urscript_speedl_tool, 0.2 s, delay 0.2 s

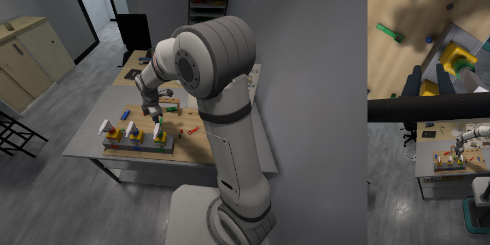R -139 547 450, 0 100 -2, 50 -1 -87, 25. Base. Camera 1489, 0 78 63, 100 0 0

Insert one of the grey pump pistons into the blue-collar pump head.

speedl(in_tool([0.185, 0.054, 0.152, 0.04, 0.00, 1.03]), a=5)
rq_move(205)
set_base([0.000, 0.000, 0.00])
